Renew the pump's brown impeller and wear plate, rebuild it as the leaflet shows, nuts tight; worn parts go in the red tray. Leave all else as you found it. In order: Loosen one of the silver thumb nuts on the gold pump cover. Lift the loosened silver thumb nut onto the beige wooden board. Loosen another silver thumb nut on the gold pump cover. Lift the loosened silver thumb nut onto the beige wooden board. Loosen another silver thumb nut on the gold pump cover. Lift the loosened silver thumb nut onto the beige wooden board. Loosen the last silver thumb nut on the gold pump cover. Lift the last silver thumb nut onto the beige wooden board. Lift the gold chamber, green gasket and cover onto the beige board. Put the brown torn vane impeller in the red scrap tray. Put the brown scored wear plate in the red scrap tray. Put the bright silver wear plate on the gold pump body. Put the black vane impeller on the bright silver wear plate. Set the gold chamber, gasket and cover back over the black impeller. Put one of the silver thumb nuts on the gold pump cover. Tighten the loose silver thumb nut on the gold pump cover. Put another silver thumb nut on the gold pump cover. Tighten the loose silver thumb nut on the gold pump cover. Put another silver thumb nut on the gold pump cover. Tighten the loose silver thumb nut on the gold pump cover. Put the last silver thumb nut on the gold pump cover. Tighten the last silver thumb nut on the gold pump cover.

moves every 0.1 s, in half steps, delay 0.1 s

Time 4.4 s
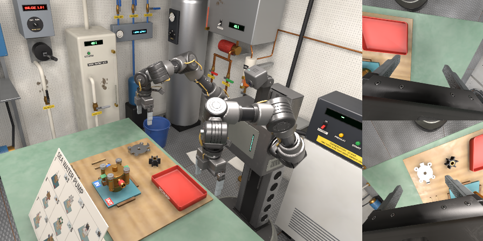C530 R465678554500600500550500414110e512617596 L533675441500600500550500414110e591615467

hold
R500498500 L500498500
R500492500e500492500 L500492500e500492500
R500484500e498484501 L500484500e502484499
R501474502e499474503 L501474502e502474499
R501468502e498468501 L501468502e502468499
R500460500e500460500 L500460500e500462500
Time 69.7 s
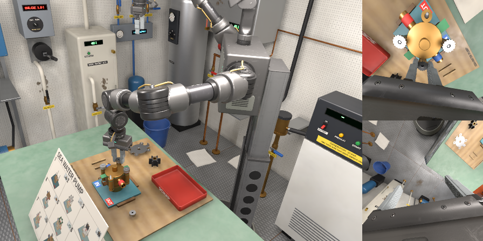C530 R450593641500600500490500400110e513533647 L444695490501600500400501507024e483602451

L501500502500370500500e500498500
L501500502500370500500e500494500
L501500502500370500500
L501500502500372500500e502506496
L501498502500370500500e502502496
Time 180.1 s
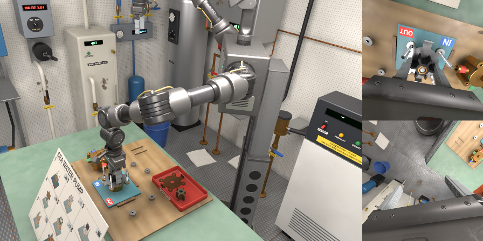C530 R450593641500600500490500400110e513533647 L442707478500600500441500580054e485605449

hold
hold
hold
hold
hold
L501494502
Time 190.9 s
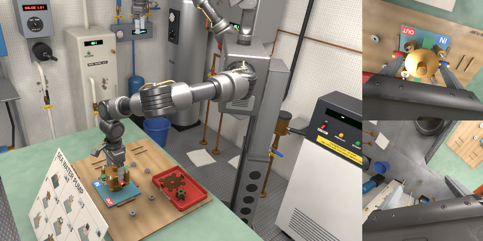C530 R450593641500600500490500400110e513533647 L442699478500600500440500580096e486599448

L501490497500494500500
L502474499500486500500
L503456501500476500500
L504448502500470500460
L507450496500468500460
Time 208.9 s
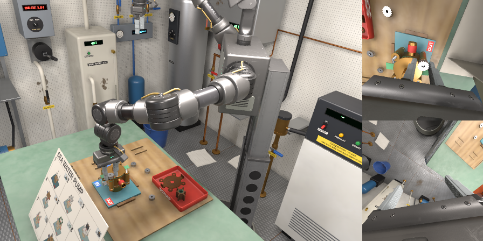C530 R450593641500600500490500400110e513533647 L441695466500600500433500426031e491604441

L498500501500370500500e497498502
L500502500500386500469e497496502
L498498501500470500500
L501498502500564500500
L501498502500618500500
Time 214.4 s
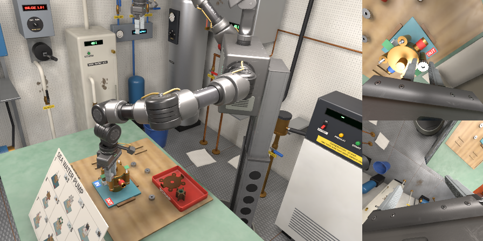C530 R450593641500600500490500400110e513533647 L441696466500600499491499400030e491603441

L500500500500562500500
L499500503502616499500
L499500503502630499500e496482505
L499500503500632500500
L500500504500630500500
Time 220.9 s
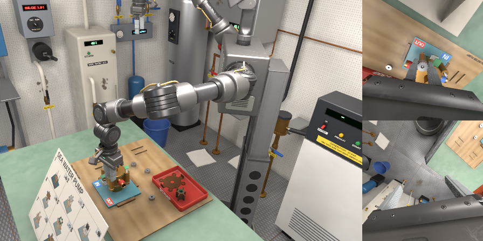C530 R450593640500600500490500400110e513533646 L440696465499600500439499579024e490597443

L505498504500630500500
L505498504500628500500e500504500
L504498502500630500500
L504498502500632500500e500504500
L506498501500632500500
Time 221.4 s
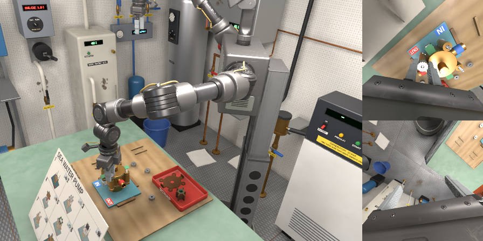C530 R450593641500600500490500400110e513533646 L440696466500600501546500589024e490596443

L506498501500628500500e500502500
L504498500500628500500
L504498500500630500500e500504500
L503498501498632501500
L503498501498632501500
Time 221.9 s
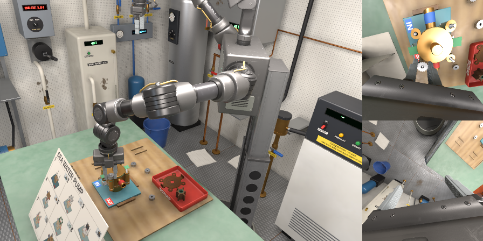C530 R450593641500600500490500400110e513533646 L441696466500600500600500499024e489596444

L503498501500624500500
L500498500500464500500
hold
hold
L502500499
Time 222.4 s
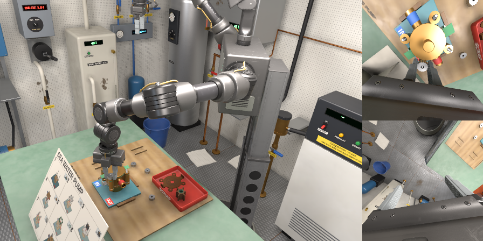C530 R450593641500600500490500400110e513533646 L441696466500600500600500491025e489597444

hold
L502500499500498500510
hold
L502494499500490500500
L500484500500470500500
L498472501500448500500
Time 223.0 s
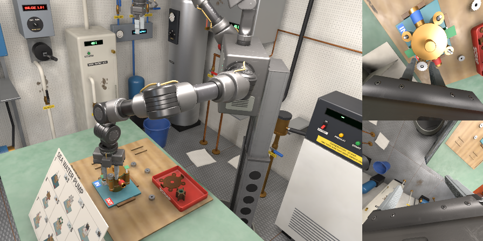C530 R450593641500600500490500400110e513533646 L441695466500600500600500500034e490596443

L500464500500428500500
L501460506500416500500e507486493
L505464516500410500500e503488498
L511472536500410500500e498494504
L520482563500408500500e492500510
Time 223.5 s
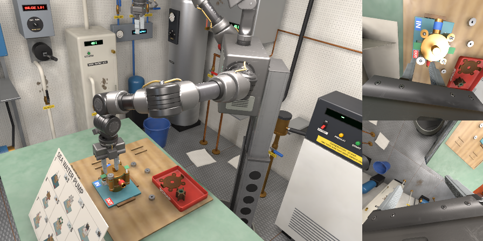C530 R450593641500600500490500400110e513533646 L442686469500600500576500565034e491594442

L526490590500410500500e482496523
L532502612500410500500e469496541
L535512624500408500500e460504553
L538526628500408500500
L537542623500408500500
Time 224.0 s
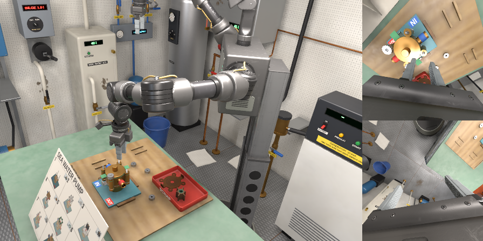C530 R450593641500600500490500400110e513533646 L450688496499600500508501600034e484595452

L532558612502408499500
L527570592502408499500
L518576562502408499500
L512574538500412500500
L505566516500424500500
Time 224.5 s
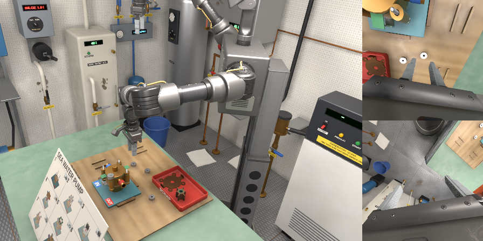C530 R450593641500600500490500400110e513533646 L455705516500600500435501576034e476610466

L502550503500446500500e501536506
L502532499501472502500e500518504
L500514500501490502500
L500508500
L500504500
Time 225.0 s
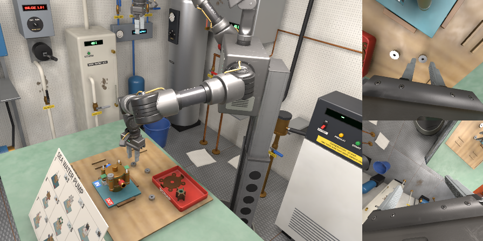C530 R450593641500600500490500400110e513533646 L456712517500600500418500557034e476616467

hold
hold
L500506500500502500500
L501514502500504500500
L501522502
L500526500
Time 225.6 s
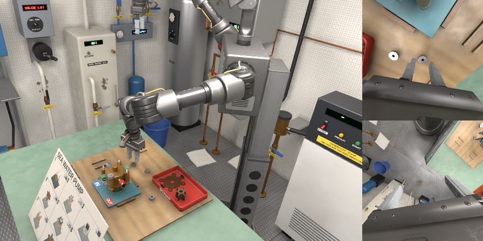C530 R450593641500600500490500400110e513533646 L456714517500600500419500559034e476617467

L500530500
L500532500
L500526500
L502518499500500500466
hold
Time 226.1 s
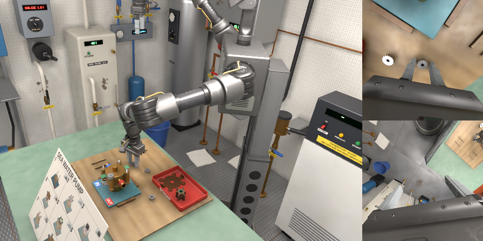C530 R450593641500600500490500400110e513533646 L456721517500600500419500559034e476622469

L500502500
hold
L500496500500496500500
L500482500500472500500
L500464500500442500500
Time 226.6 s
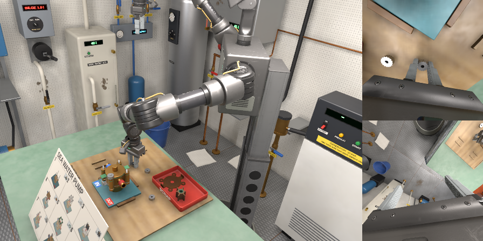C530 R450593641500600500490500400110e513533646 L456722517500600500418500557025e476622468

L500446500500412500500
L501434502500392500500e499462487
L500424500500382500500e492442495
L499420498499382498500e492426498
L496420486499380498500e498422489
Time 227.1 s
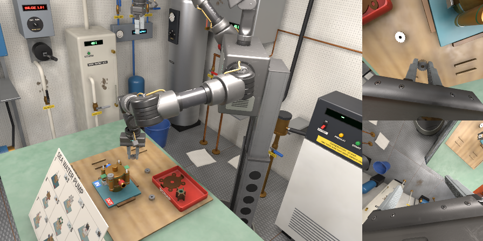C530 R450593641500600500490500400110e513533646 L456707517499600500403499476025e476611465

L489424471499380498500e505424478
L477434441500380500500e519436459
L464444416502380499500e529442449
L459464401502380499500e533462444
L458480403500384500500e530488450
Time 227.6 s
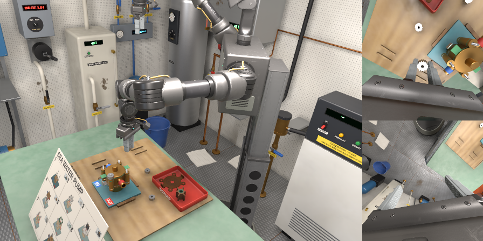C530 R450593641500600500490500400110e513533646 L450690504500600500471500404025e481596456

L468494426500398500500e520504468
L480502453500418500500
L492508479498452501500
L499510494
L500506500
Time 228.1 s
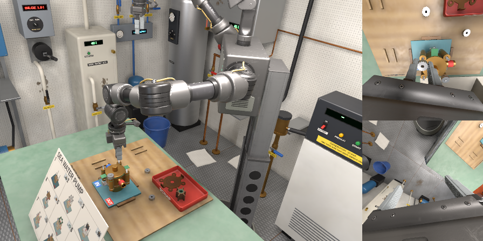C530 R450593641500600500490500400110e513533646 L444690490500600500539500408025e484598450

L500504500500500500500
hold
hold
hold
hold
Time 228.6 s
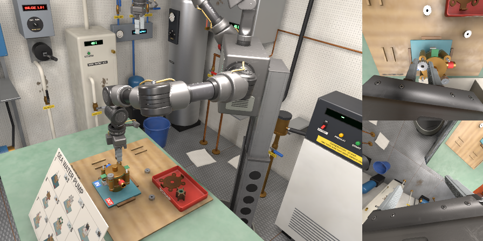C530 R450593641500600500490500400110e513533646 L444690490500600500539500408025e484598451

L501502502
L501506502
L503510501
L502512499
L500514500
L500516500
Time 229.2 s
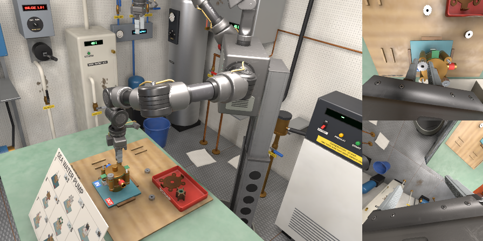C530 R450593641500600500490500400110e513533646 L445693490500600500539500408025e484600451

L500512500
L500508500500508500500
L500504500500548500500
L500502500500592500500e497488507
L500502500500618500500
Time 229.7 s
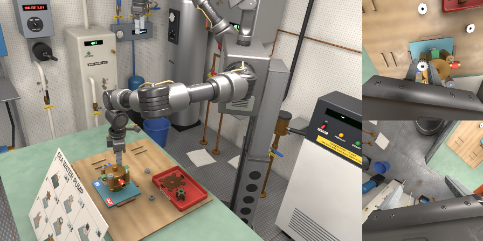C530 R450593641500600500490500400110e513533646 L445695490500600500509500400025e483600451

L500502500499624498500e495480508
L500502500499624498500
L500502500500624500500e495480510
L501502502500624500500
L501502502500624500500
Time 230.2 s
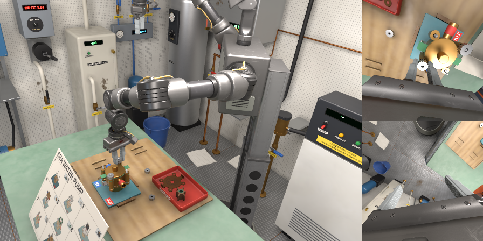C530 R450593641500600500490500400110e513533647 L444695490500600500417500444025e483595453

L501502502500624500500
L501502502500624500500
L501502502500624500500e500506500
L501502502500626500500
L501502502500624500500e503506493
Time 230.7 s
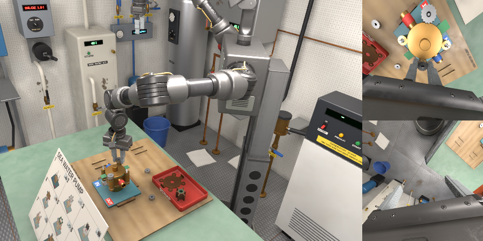C530 R450593641500600500490500400110e513533646 L444695490500600500412500547025e482594454

L501502502500622500500
L501502502500622500500
L501502502500624500500e501506497
L503502501500624500500
L503502501500624500500e503506493
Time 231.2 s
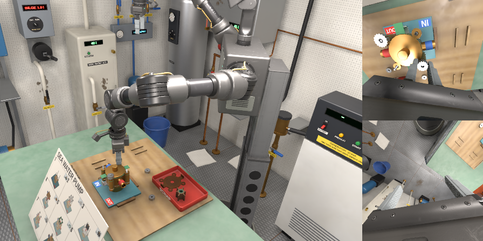C530 R450593641500600500490500400110e513533646 L444695490500600500499500600025e482594454

L503502501500624500500
L503502501500626500500
L503502501500626500500e500504500
L503502501500624500500
L503502501500622500500e501512497
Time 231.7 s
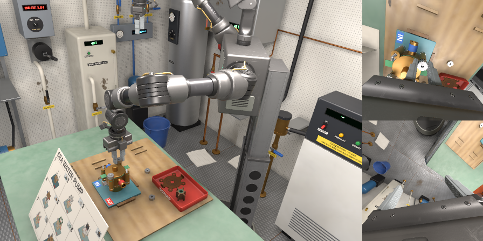C530 R450593641500600500490500400110e513533646 L444695490499600500588500548025e482593454

L502502499500624500500
L502502499500626500500
L502502499500624500500
L502502499500624500500
L500502500500614500500
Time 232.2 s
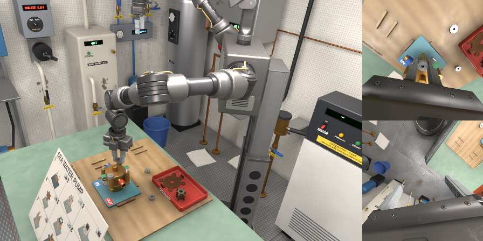C530 R450593641500600500490500400110e513533647 L444695490500600501584500446025e482591455

L500502500500576500500
L500502500500532500500
hold
hold
L500500500500500500500
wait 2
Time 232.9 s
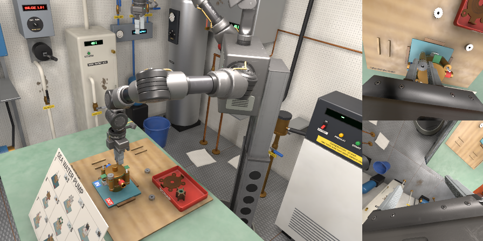C530 R450593641500600500490500400110e513533647 L445695490500600501561500421025e482590456

hold
L500500500500448500510
L500502500500398500506
L500502500500374500500
L500502500500372500500
L500500500500370500500
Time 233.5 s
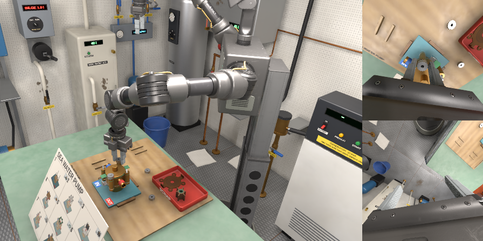C530 R450593641500600500490500400110e513533647 L444695490500600501597500475031e482594453

L501500502500370500500e503516493
L501500502500370500500
L500498500500370500500
L500500500500372500500
L500500500500372500500
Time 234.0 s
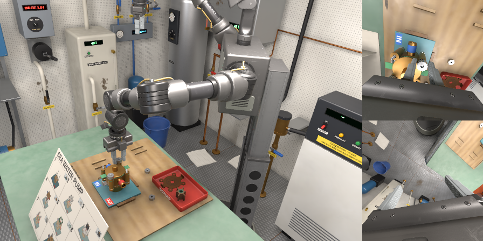C530 R450593641500600500490500400110e513533647 L445695490500600500565500576031e483599451

L500500500500370500500e502516496
L500500500500372500500
L501500502500372500500e501504502
L500500500500372500500e499496503
L500498500500370500500
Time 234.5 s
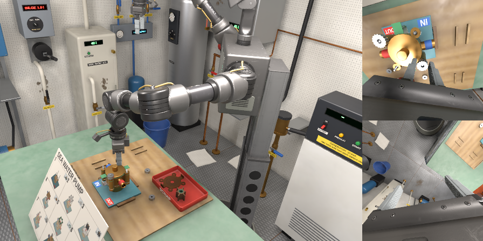C530 R450593641500600500490500400110e513533647 L445695490500600500460500591031e484602451

L500500500500370500500e499498503
Re502500496 L500500500500370500500
L500500500500370500500e500504500
L503500501500368500500e499498498
L500498500500372500500
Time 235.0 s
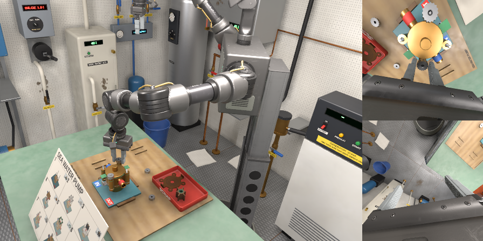C530 R450593641500600500490500400110e513533647 L444695490500600500400500502031e484602451

L501500502500370500500e499498503
L500500500502372499500e500496500
L500500500502370499500
L500500500500386500470e499494503
L503500501500470500500
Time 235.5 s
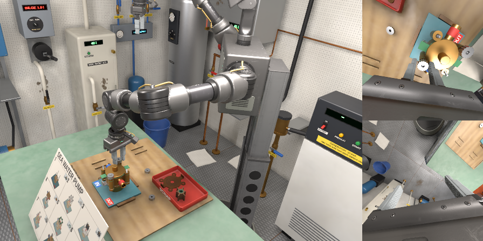C530 R450593641500600500490500400110e513533647 L444695490500600500454500411031e484602451

L501498502500562500500e495474508
L501500502500616500500
L501500502500630500500
L501500502500630500500
L501500502500630500500e496476509
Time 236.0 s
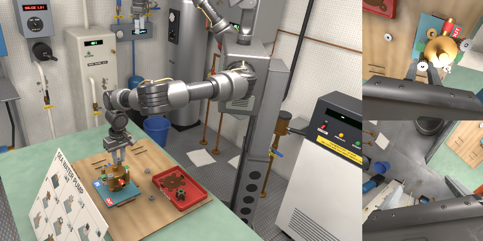C530 R450593641500600500490500400110e513532647 L444695490500600500411500455025e483597452

L501500502500630500500
L501500502500630500500
L501500502500630500500e500496500
L501500502500630500500
L501500502500630500500e500504500
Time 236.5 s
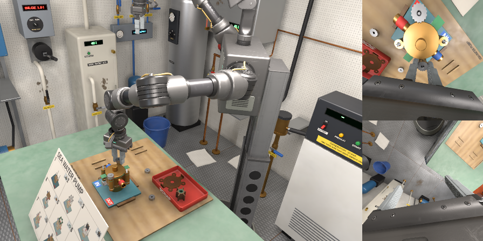C530 R450593641500600500490500400110e513533647 L444695490500600500421500562025e482594454

L501500502500628500500
L501500502500630500500e501506497
L501500502500630500500
L501500502500630500500e500498500
L501500502500628500500e500504500
